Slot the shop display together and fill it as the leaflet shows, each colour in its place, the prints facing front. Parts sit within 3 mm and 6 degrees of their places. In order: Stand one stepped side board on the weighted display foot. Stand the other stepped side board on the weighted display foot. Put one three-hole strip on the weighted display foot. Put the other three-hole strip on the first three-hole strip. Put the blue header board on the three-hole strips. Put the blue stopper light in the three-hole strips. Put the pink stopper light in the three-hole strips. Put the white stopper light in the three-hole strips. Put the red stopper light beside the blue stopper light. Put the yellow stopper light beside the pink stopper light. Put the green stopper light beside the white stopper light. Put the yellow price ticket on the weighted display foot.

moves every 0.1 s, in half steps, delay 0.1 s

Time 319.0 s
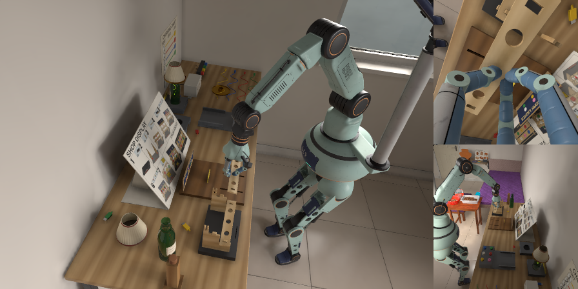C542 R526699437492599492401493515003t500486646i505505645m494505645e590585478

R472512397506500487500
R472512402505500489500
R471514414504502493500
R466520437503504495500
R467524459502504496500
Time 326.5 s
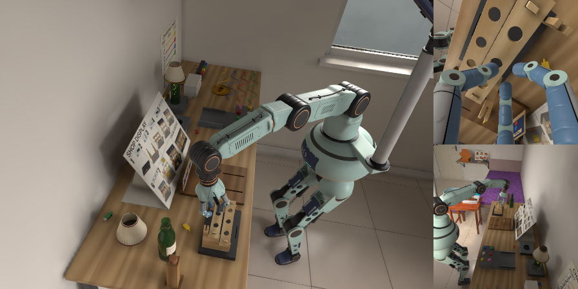C542 R511707405516599500402516515022t500481647i516510647m484509647e572637454

hold
R512488503
R527476509
R542460523497498496500
R549452540495496493500t500499500i501500500m499501500
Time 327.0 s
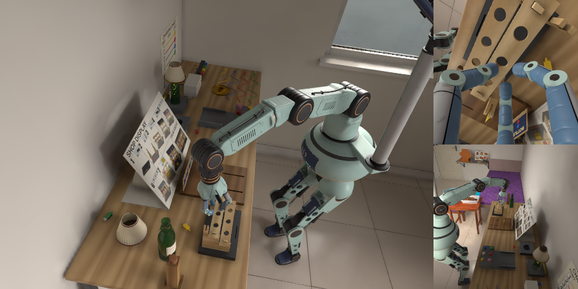C542 R514704405516599500402516515022t500481647i516510647m484509647e573629455

R534460561492498489500
R517474584489502486500
R500488596486504484500
R490494598482506487500
R481502593478506491500
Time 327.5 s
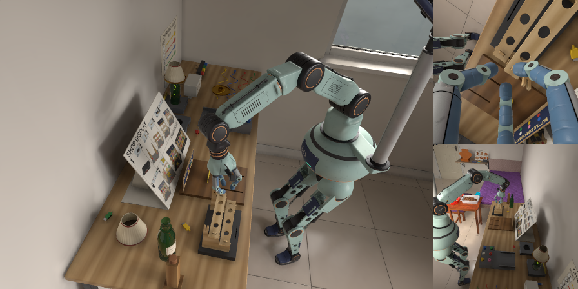C542 R522696423526596491404526512024t500480647i517510647m483510647e576605469

R471508586473506496500
R459516574470506501500
R450524569471506506500
R447526563471506510500
R445528562471508515500
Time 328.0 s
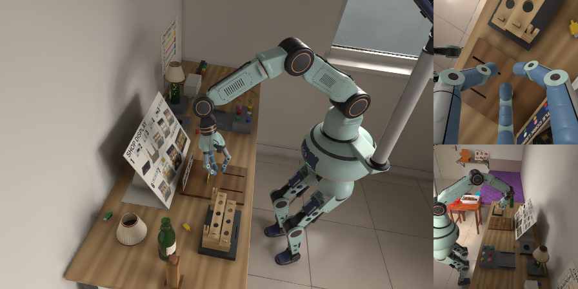C542 R513699445526590466405531510024t500480647i517510647m483510647e571603487

R446528560473508518500
R444528559477508520500
R444528559480508522500
R444528559485508522500
R448526557488508521500
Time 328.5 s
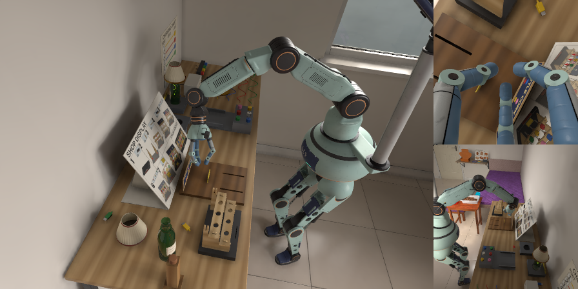C542 R497706461509583444402517510024t500480647i517510647m483510647e565608501

R453524550490508520500
R466518537491506518500
R480512523493504514500
R489506513497504510500
hold
